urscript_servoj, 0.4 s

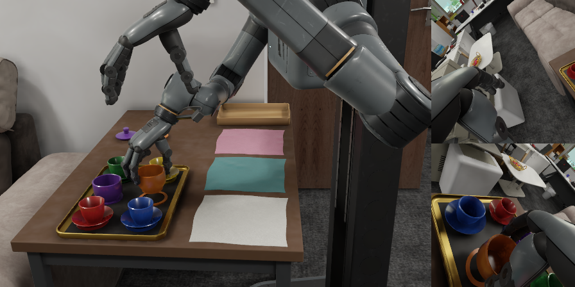R joints 28 18 -64 109 3 -79 52, 460 86 77, 1 -3 -100, 91 42 0, 65, tips 17 5 124, 27 86 125, 6 87 125, -14 42 56. L joints -11 66 47 132 78 -97 21, 415 442 389, 0 0 -100, -100 0 0, 96, tips 17 13 122, 29 -106 123, 6 -107 125, -18 -107 121. Torso joints 659. Base. Camera 377 1150 584, -7 -92 -38, -99 9 -4
servoj([0.4923, 0.3222, -1.1217, 1.9040, 0.0592, -1.3860, 0.9066]) # right
rq_move(83) # right
set_thumb([0.017, 0.005, 0.124]) # right
set_index([0.027, 0.086, 0.125]) # right
set_middle([0.006, 0.087, 0.125]) # right
set_ring([-0.014, 0.042, 0.056]) # right
servoj([-0.1990, 1.1599, 0.8123, 2.2991, 1.3606, -1.6865, 0.3695]) # left
rq_move(0) # left
set_thumb([0.017, 0.013, 0.122]) # left
set_index([0.029, -0.106, 0.123]) # left
set_middle([0.006, -0.107, 0.125]) # left
set_ring([-0.018, -0.107, 0.121]) # left
set_torso([0.659])
set_base([0.000, 0.000, 0.0000])

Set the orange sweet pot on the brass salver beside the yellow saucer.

servoj([0.4869, 0.3242, -1.1246, 1.8964, 0.0532, -1.3718, 0.9096]) # right
rq_move(122) # right
set_thumb([0.017, 0.018, 0.124]) # right
set_index([0.026, 0.079, 0.125]) # right
set_middle([0.006, 0.080, 0.124]) # right
set_ring([-0.013, 0.042, 0.056]) # right
set_base([0.000, 0.000, -0.0004])
